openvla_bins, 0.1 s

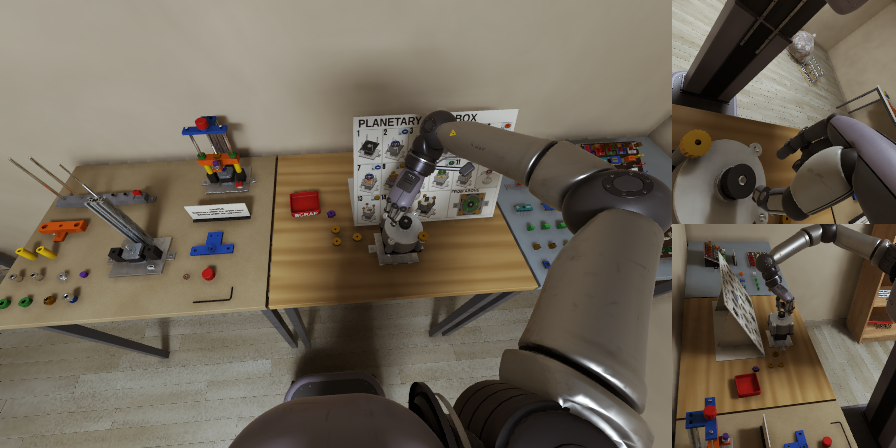R 148 -17 621, 1 55 84, -63 65 -42, 21, tips 13 16 104, 12 62 105, 6 36 62, -8 34 55. Base. Camera 669, 0 -55 -83

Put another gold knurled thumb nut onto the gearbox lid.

119 127 132 128 104 91 66 128 128 128 128 128 128 128 128 128 128 128 128 128 128 128
